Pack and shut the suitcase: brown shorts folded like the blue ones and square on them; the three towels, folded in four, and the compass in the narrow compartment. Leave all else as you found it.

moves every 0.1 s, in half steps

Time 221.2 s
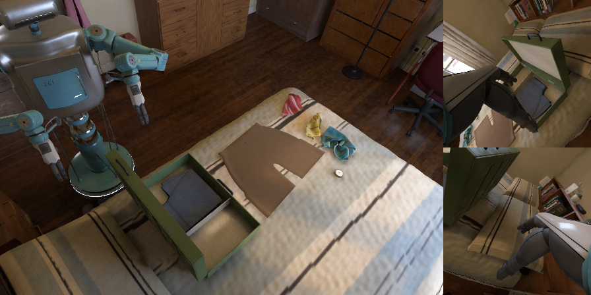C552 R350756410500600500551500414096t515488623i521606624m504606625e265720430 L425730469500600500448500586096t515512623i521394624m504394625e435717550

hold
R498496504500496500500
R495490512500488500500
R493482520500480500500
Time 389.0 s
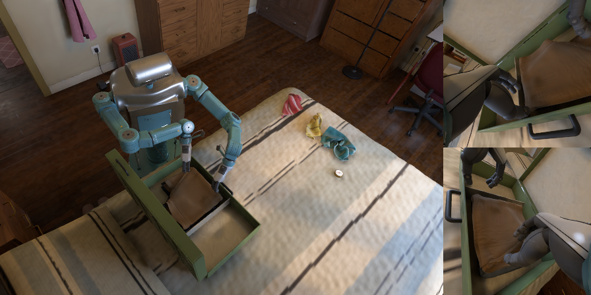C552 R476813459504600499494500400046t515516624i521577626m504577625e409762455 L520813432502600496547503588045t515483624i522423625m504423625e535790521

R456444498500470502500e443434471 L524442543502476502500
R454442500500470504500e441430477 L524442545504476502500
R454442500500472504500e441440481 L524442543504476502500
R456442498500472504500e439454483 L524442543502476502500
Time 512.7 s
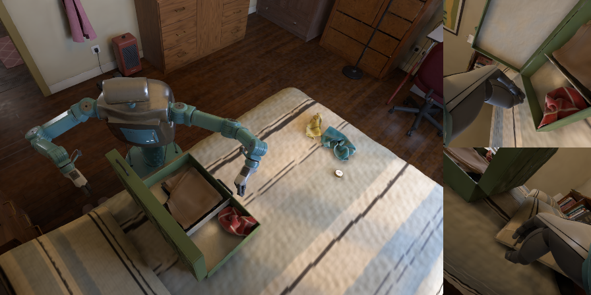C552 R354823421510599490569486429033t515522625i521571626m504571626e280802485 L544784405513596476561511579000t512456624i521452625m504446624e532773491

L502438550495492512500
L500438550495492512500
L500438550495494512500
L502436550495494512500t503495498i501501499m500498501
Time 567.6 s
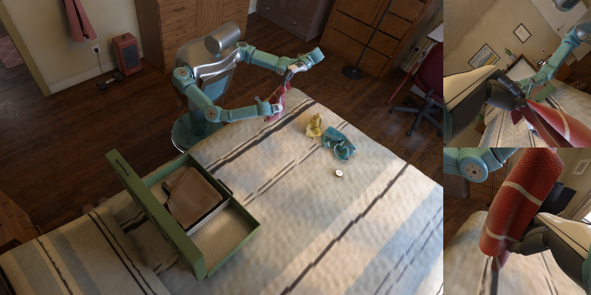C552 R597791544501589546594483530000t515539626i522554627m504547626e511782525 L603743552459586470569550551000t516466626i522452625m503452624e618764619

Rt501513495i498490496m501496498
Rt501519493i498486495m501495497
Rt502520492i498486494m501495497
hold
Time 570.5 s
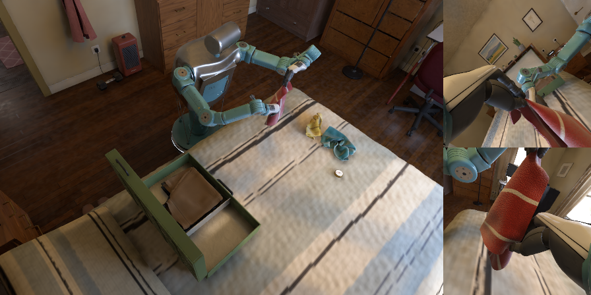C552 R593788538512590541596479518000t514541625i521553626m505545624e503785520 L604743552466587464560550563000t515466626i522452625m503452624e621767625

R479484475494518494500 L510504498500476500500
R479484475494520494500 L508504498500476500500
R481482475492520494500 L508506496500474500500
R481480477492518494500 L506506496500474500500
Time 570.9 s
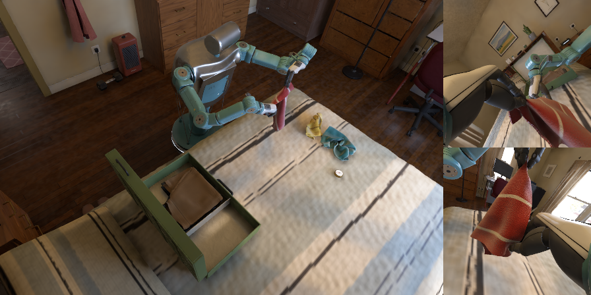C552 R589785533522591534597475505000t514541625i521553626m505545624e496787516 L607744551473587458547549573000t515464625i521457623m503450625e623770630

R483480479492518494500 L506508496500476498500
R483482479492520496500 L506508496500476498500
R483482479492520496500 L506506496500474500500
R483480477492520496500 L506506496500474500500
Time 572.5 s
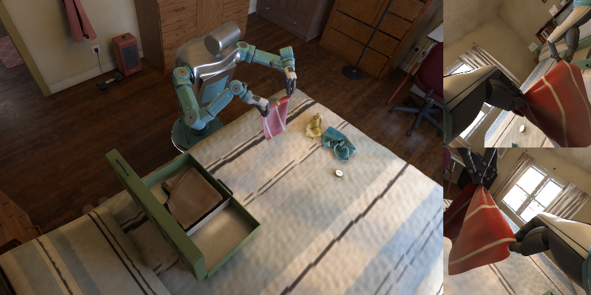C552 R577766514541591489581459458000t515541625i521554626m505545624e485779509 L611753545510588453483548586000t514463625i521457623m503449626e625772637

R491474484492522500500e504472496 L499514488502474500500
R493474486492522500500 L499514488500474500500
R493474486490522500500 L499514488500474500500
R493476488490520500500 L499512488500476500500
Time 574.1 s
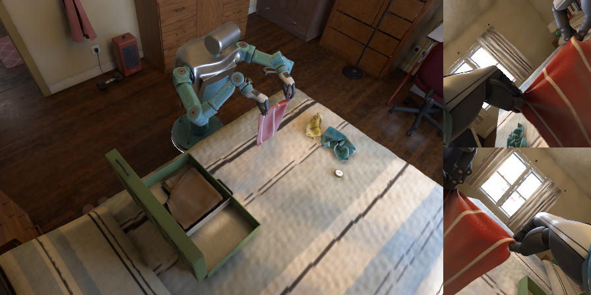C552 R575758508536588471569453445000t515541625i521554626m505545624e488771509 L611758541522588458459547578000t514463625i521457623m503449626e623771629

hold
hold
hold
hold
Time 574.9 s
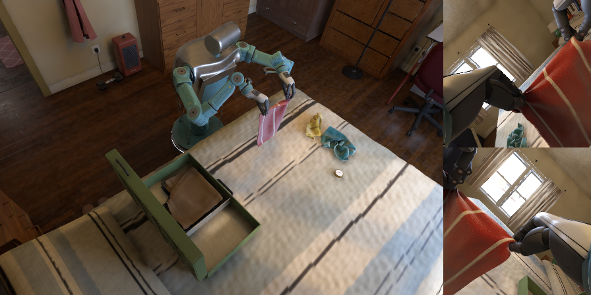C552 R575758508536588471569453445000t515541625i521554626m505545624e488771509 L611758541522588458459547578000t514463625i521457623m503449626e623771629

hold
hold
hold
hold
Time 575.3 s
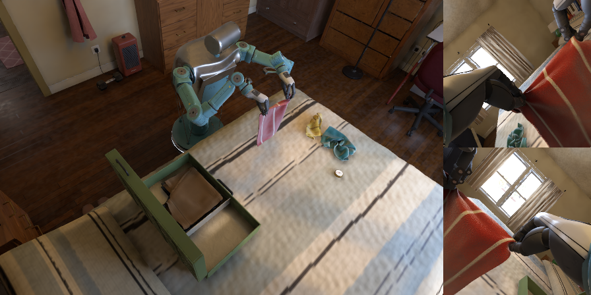C552 R575758508536588471569453445000t515541625i521554626m505545624e488771509 L611758541522588458459547578000t514463625i521457623m503449626e623771629

hold
hold
hold
hold
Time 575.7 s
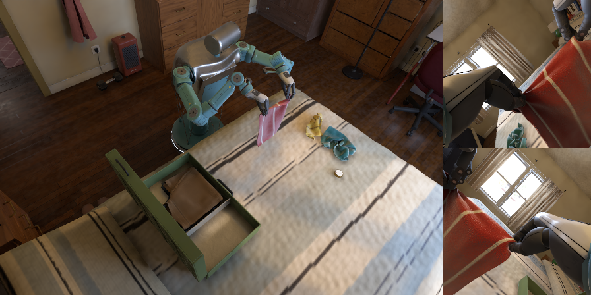C552 R575758508536588471569453445000t515541625i521554626m505545624e488771509 L611758541522588458459547578000t514463625i521457623m503449626e623771629

hold
hold
hold
hold
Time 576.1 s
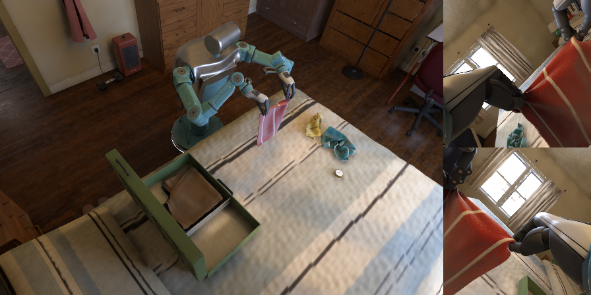C552 R575758508536588471569453445000t515541625i521554626m505545624e488771509 L611758541522588458459547578000t514463625i521457623m503449626e623771629

hold
hold
hold
R502500490 L504500492
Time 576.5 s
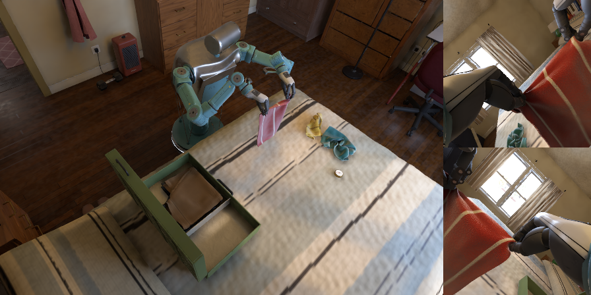C552 R575758508537588471569453445000t515541625i521554626m505545624e488771509 L611758541522588458459547578000t514463625i521457623m503449626e623771629

R505500480 L507500480
R507500470 L508500468
R510500464 L510500462
R512500461 L510500460
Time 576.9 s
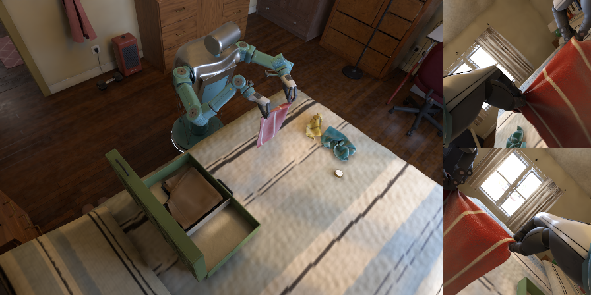C552 R576758503536589471569453445000t515541625i521554626m505545624e488771509 L613758535522588458459547579000t514463625i521458623m503449626e621770625

R512500459 L512500461
R512500461 L510500458
R512500461 L510500458
R512500461498500498500 L512502461
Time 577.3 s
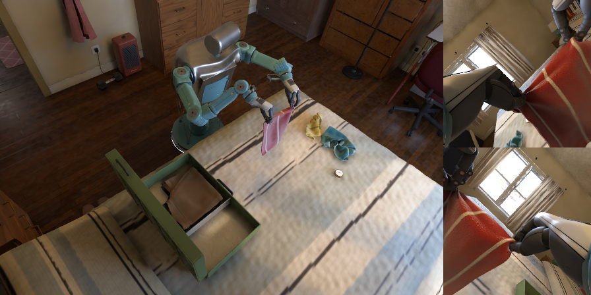C552 R579758494536589471569454445000t515541625i521554626m505545624e488771509 L615758526522588459459547579000t514463625i521458623m503449626e618769620

R512502461 L512502461
R512506461498500498500 L512504461498500498500
R512506461 L512506461
R512506461498500498500 L514506463498500498500
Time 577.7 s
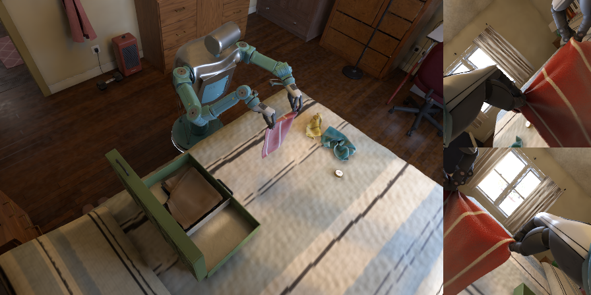C552 R582759485537588470569452445000t515541625i521554626m505545624e488771509 L618759517522588458460547578000t514463625i521458623m503449626e615769615

R512504463498500496500 L514506463496500498500
R512506463 L514506463
R512506461498500498500 L514506463
R512504467 L510504468498500500500
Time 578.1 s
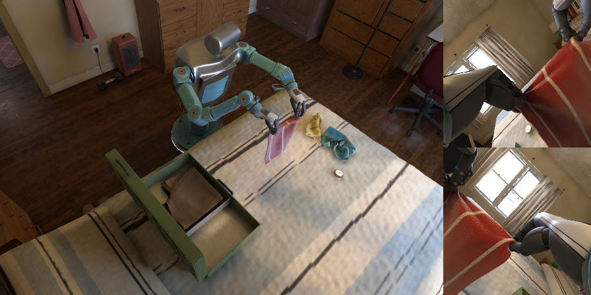C552 R585760477539587469568451446000t515541625i521554626m505545624e489771509 L621760508523587457460549578000t514463625i521458623m503449626e612768610

R507502476498500498500e500494498 L507502476
R503500488 L505500488498500498500
R500500496
L500500500
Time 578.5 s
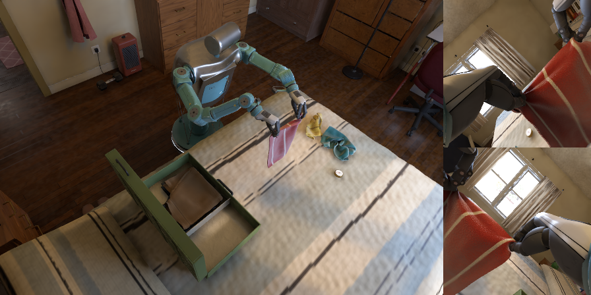C552 R585760474539586469568450446000t515541625i521554626m505545624e489770509 L621760506523587456461550577000t514463625i521458623m503449626e611768608

hold
hold
hold
hold
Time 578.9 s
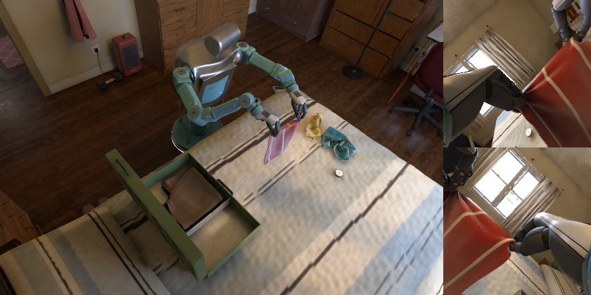C552 R585760475539586469568450446000t515541625i521554626m505545624e489770509 L621760506523587456461550577000t514463625i521458623m503449626e611768608

hold
R494508506 L494506508e506500508
R487514513502500502500 L487514515502498502500
R481522521504500504500 L481522521504498504500
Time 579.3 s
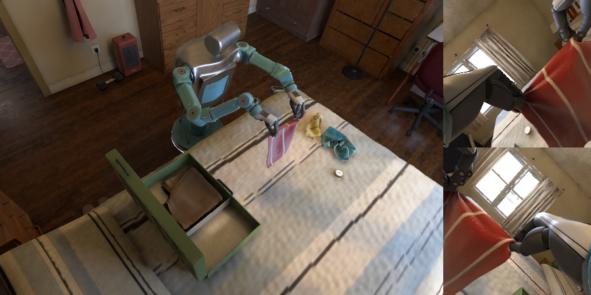C552 R584762477539587469568451446000t515541625i521554626m505545624e488772509 L620762508523587457460549577000t514463625i521458623m503449626e612768610

R477528525504500506500 L477526525506500504500
R475530527504500506500 L475530529506500502500
R473530529506500506500 L474528531506500502500
R476528531506500506500 L476530531506500504500
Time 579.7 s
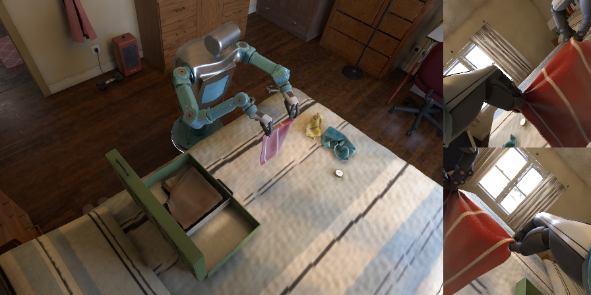C552 R578768483535589472570455444000t515541625i521554626m505545624e483776508 L614768514521589460459545579000t514463625i521458623m503449626e614773613

R478530531506500506500 L478530531508500504500
R480530533506500506500 L480530531508500504500
R478530533506500506500 L478528531508500504500
R478530531506500506500 L480530533508500504500
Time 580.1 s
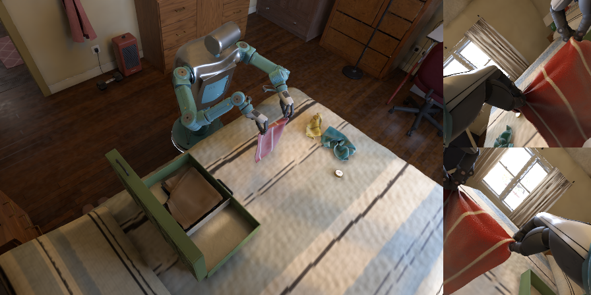C552 R574774489532591475571459443000t515541625i521554626m505545624e480779508 L610774520519591464458541581000t514463625i521458623m503449626e615777616

R478530531506500506500 L480530533508500504500
R480530531506498506500 L478530531508500504500e509510516
R480530531506498508500 L478530531508500504500
R478530531506500508500 L480530531508500502500
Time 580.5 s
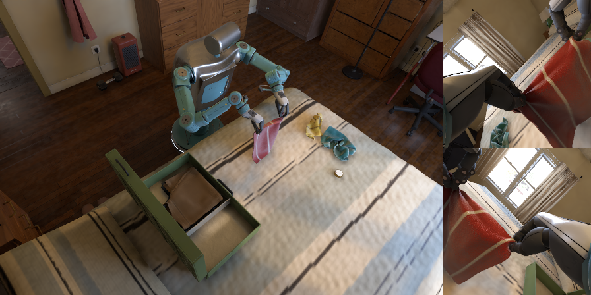C552 R569781496527594479574466442000t515541625i521554626m505545624e478783508 L605781528516594469456535583000t514463625i521458623m503449626e617780620

R480530531506500506500e486508499 L482532531508500504500
R480532531506500506500 L480532531508500504500
R480532531506500508500 L480532531508500504500
R480532531506500508500 L480532531510500504500
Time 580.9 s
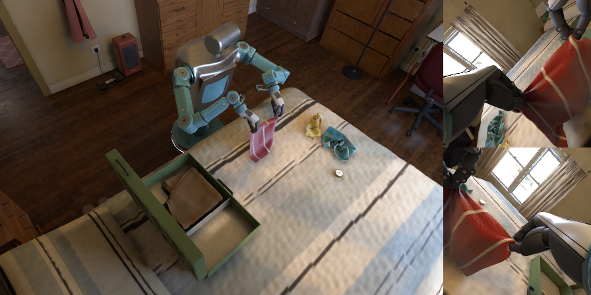C552 R565788503522596482575472441000t515541625i521554626m505545624e475785508 L601788535513596474456529585000t514463625i521458623m503449626e618783623

R480532531506500506500 L480532531510500504500
R480532531506500506500 L480532531508500504500
R480532531506500506500 L480532531508500502500
R482532531506500506500 L482530531508500502500
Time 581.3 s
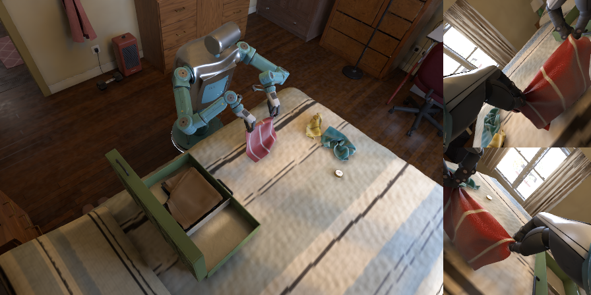C552 R561795510518597486576477440000t515541625i521554626m505545624e473789508 L597795542511597480455523586000t514463625i521458623m503449626e618787626

R480530531506500508500 L480530531508500504500
R480530531506500508500 L480532531508500504500
R480532531506500506500 L480532531508500504500
R481532529506500506500 L480532531508500504500
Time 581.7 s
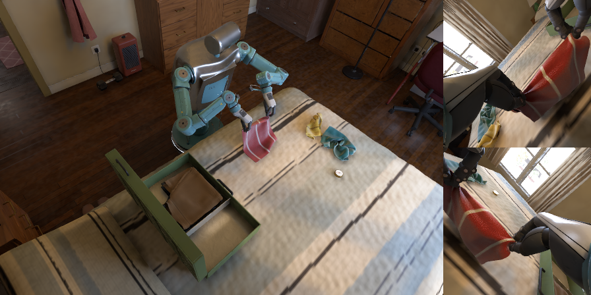C552 R556802517513599490577483439000t515541625i521554626m505545624e472792509 L592802549508598485454517587000t514463625i521458623m503449626e618790629

R480532531506500506500 L480532531510500504500e501510514
R480532531506500508500 L480532531510500504500e501508512
R478530531506500508500 L478530531510500504500
R478530531506500508500 L479530529510500504500
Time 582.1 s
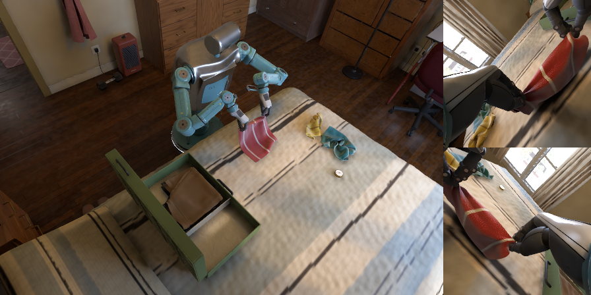C552 R553808523509599493578489438000t515541625i521554626m505545624e471795510 L588808555505599490454511588000t514463625i521458623m503449625e618793632

R478530531506500508500 L479530529510498504500
R478530531508500508500e494508504 L478530531510500504500
R478530531508500508500 L478530531510500504500
R479528529508500508500 L478530531510500504500
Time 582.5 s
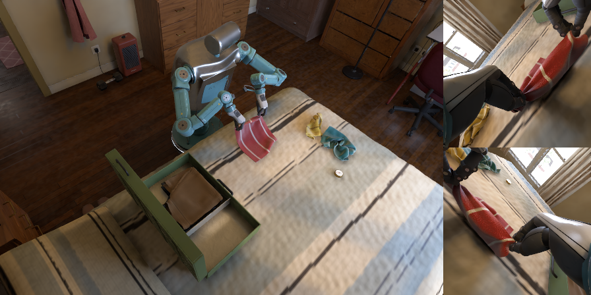C552 R547815531502600498578497438000t515541625i521554626m505545624e470798512 L583815562501600498454503589000t514463625i521458623m503449625e618796634

R478530531506500508500 L478530531510500504500
R478530531506500508500e496504502 L478530531510500504500
R478530531508500508500e492494496 L478530531510500504500
R479530529508500508500e494496498 L478530531508500504500e503502512
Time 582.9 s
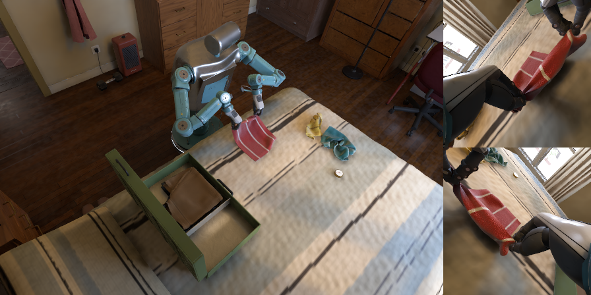C552 R542822537496600503578505438000t515541625i521554626m505545624e469799512 L578821569498600504454495588000t514463625i521458623m503449625e617800636

R478530531506500508500e496500498 L479530529508500504500e509492512
R483524527506500506500e496496498 L483524525508500504500e506494508
R487516517504500504500e496494496 L487518519506500504500
R492510510e498496498 L493510512504500502500
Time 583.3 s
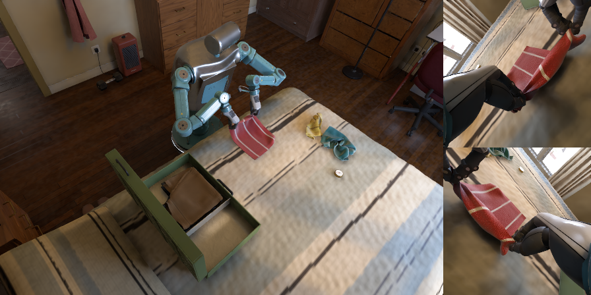C552 R539826542493600506578509438000t515541625i521554626m505545624e468799512 L575826574496600508454491588000t514463625i521458623m503449625e617799638

R498504504502500502500 L498504504
R500500500
hold
hold
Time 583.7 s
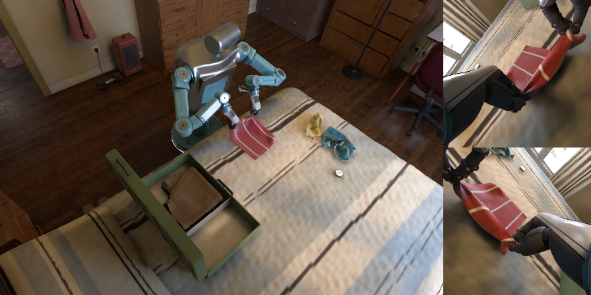C552 R539826543492599507578511438000t515541625i521554626m505545624e469798511 L574826574495599509454490588000t514463625i521458623m503449625e617800638

R506496492 L506496494
R515490487502500498500 L513490489502498502500
R521486479504500498500 L521486481
R525484473506500498500 L525484477504498502500
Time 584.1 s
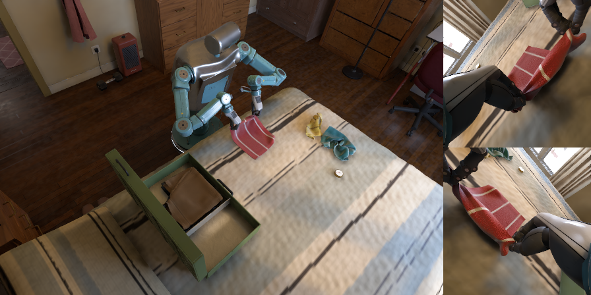C552 R541825540492599508578511438000t515541625i521554626m505545624e469797511 L577825572494599510453489588000t514463625i521458623m503449625e618798637

R529482471506500498500 L529482475
R529480471506500498500 L527482475502496500500
R529484471506500498500 L529486477502496500500
R529490471506502498500 L529490475504498502500
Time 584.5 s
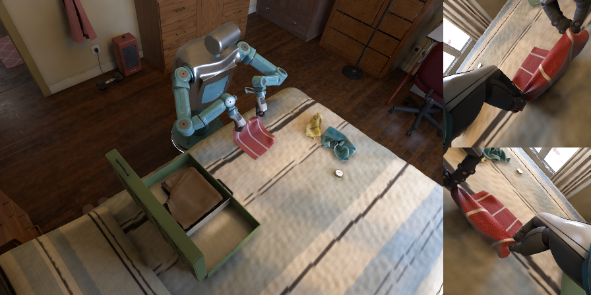C552 R548821533493599513578514439000t515541625i521554626m505545624e471795510 L583821566493599512452486586000t514463625i521458623m503449625e618795635

R531498472506502500500 L531498474504498502500
R532504470506500500500 L531504474504498502500
R532508470508500500500 L531508472504496502500
R532508468506500500500 L531510472
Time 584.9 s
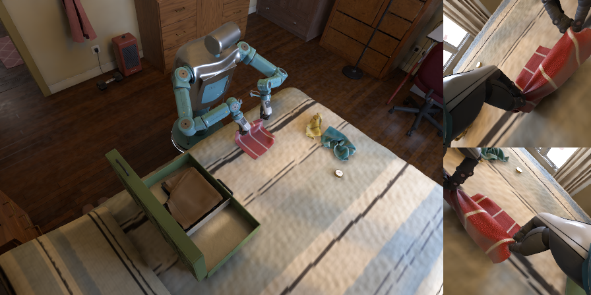C552 R555822527492598519577518439000t515541625i521554626m505545624e474795511 L590822560491598515450482585000t514463625i521458623m503449625e618794633

R534508468506500498500 L531510472502498502500
R532510470506500498500 L531510474504498502500
R529512471506500500500 L531510474504498502500
R529514471506500500500 L529514473504498500500e498492490
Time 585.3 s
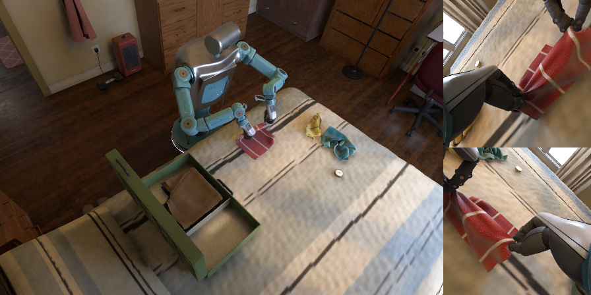C552 R561823522492597523578520440000t515541625i521554626m505545624e477795511 L596823555489598518450479584000t514463625i521458623m503449625e618794631

R529520471506500500500 L527520475502496500500
R525526473504500500500 L525524477502496502500
R525528475504500498500 L525528477502498502500
R525528475506500498500 L525528477502498500500
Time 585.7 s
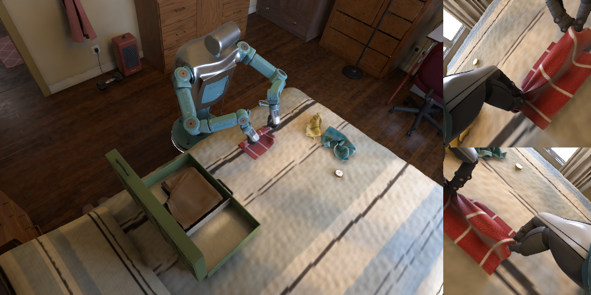C552 R567828516492596527578523441000t515541625i521554626m505545624e481795513 L601828550487597519448477582000t514463625i521458623m503449625e617793629

R525528473506500500500 L523530477502498500500
R525528475504500500500 L523530477504498502500
R523530475504500498500 L525530477
R521532475504500498500 L523530479502496500500
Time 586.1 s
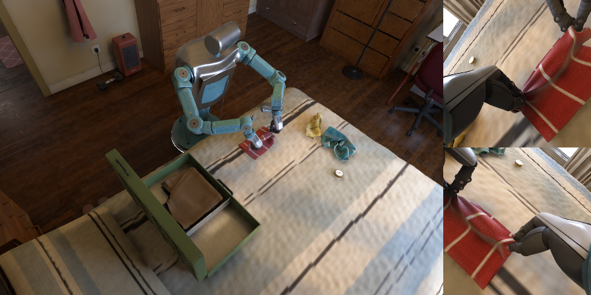C552 R573835511492595531578525443000t515541625i521554626m505545624e485796515 L607835545486597522447474581000t514463625i521458623m503449625e615794625

R519534477504502498500 L521532481502496500500
R519536481504502500500 L517536483500496500500
R517538483e516502507 L517538485500496500500
R515536483502500498500 L517538485
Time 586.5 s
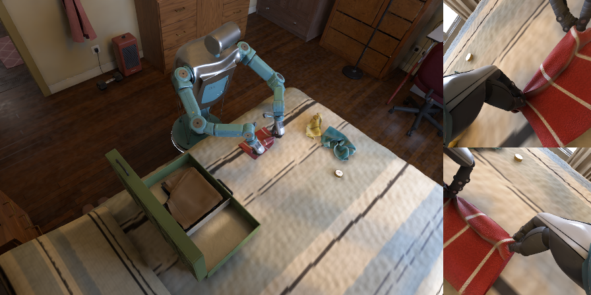C552 R577841507492594534577527443000t515541625i521554626m505545624e490797517 L610841541484596522445473579000t513463625i521458623m503449625e612796622

R513530483502500498500 L513532487502498500500
R509522488502502498500 L508524492502498500500
R504512494 L504514496
R502506498500500500500
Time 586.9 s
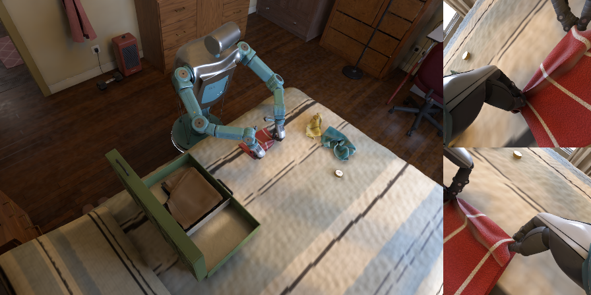C552 R579846505493593535577527443000t515541625i521554626m505545624e492798518 L612846539484596523444472578000t514463625i521458623m503449625e611798620

hold
hold
hold
R496492504496500498500 L498492504496500498500
R492482508492500496500 L494484510494500496500
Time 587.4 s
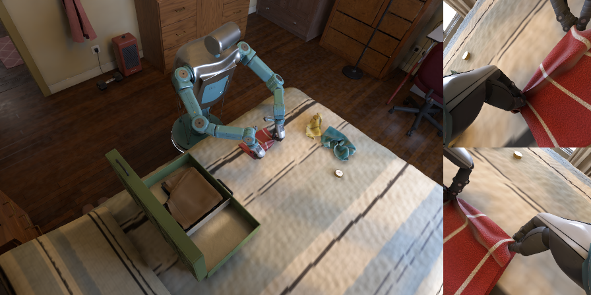C552 R579846505494594534578526443000t515541625i521554626m505545624e491798518 L612846539484596522444473579000t514463625i521458623m503449625e611798621

R485472513488500491500 L487474515490502494500
R483466517487500489500 L485468517488504491500e518494533
R481464519485500489500 L483464519486504491500
R483464519485502489500 L485464519486504491500
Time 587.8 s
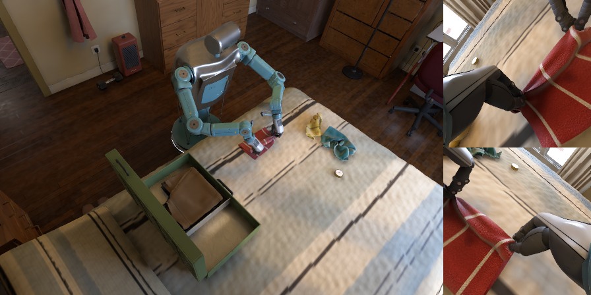C552 R576839508500597524579515441000t515541625i521554626m505545624e484799515 L609839542491599514445483582000t513463625i521458623m503449626e615797627

R483466519485502489500 L483466519486504491500
R483466519484500491500 L483466519486502491500
R479468521484500491500 L483468521488502491500
R479472523486500491500 L481472523490504494500
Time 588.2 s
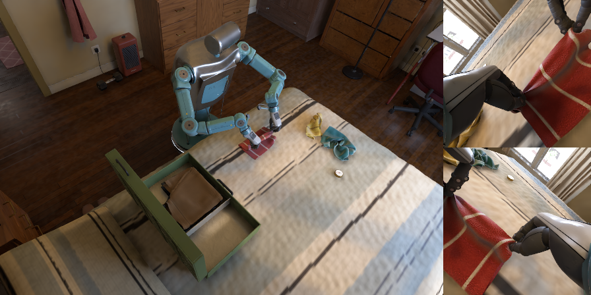C552 R573833511507599514579503439000t515541625i521554626m505545624e477799514 L606833546497600505446494584000t513463625i521458623m503449626e617797633

R477478525488500491500 L479478525490504494500
R475480527488502491500 L477480527490502494500
R473480529488502493500 L475482527490502494500
R473482529490502494500e476500495 L475482527492502496500
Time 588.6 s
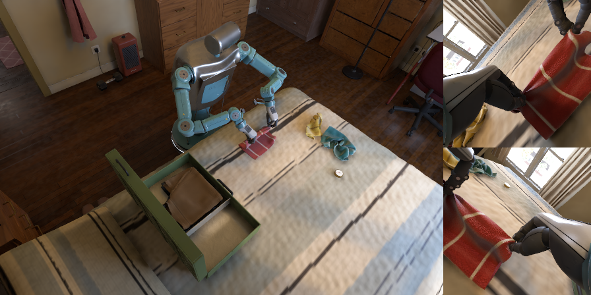C552 R567827517514599503578491438000t515541625i521554626m505545624e472801513 L601828551502600496448505585000t513463625i521458623m503449626e618798639

R473482529490500494500 L475482527492504496500
R473482529490500492500 L477482527490504494500
R473482529490502492500 L477482527490502494500e507496520
R475482527490502494500 L475482525492502496500
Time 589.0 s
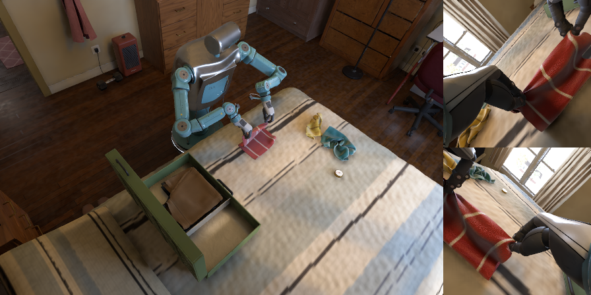C552 R561824523520598496577481439000t515541625i521554626m505545624e467801513 L596824557506599489450513586000t513463625i521457623m503449626e620798643

R477486523490502496500 L479484521494502496500
R483490517492500496500 L485490517494502496500
R492494510 L492496510
hold
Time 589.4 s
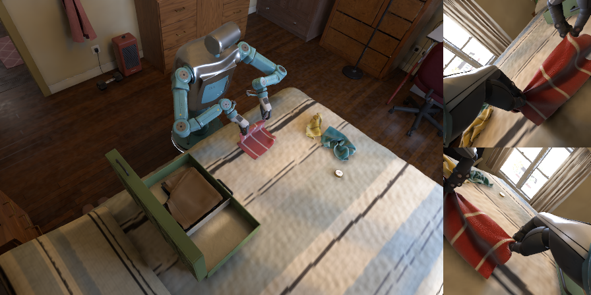C552 R558821527523597490576476440000t515541625i521554626m505545624e466802513 L592821560509598484451518585000t513463625i521457623m503449626e620798645

L500500500
hold
hold
R504504494498500498500 L506504494
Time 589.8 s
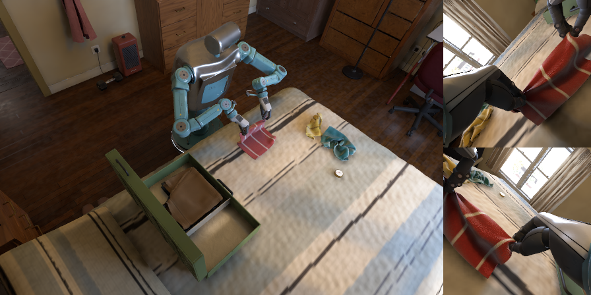C552 R558821527523597490576476440000t515541625i521554626m505545624e466802513 L592821560509598485451518586000t513463625i521457623m503449626e620798645

R511508487496500496500 L513508489498500498500
R517514479496500494500 L519512481494498498500
R523516475494500492500 L523516477494498496500
R523518475494500492500 L523518475494498496500
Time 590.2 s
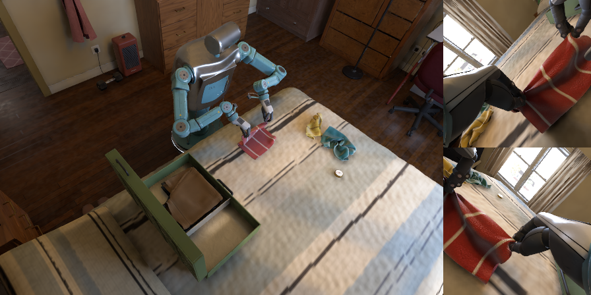C552 R562824523527595487575471440000t515541625i521554626m505545624e465803514 L596824557511598482451521585000t513463625i521457623m503449626e619799645

R523516475492500492500 L523516475492498496500
R523516473492500492500e500504502 L523516475492498496500
R525518475494500492500e500504502 L523516475494496496500
R523522475494500492500 L523522477494496498500
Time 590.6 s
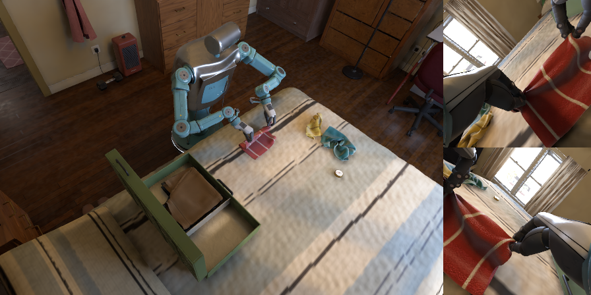C552 R566827518532593483573465442000t515541625i521554626m505545624e465805514 L601827552514597478450526583000t513463625i521457623m503449626e618801645

R521526479496500494500 L521524479494498498500
R519528479496500496500 L519528481496498498500
R519528479496500496500 L519528481496498498500
R519528479496500494500 L519528483496496498500
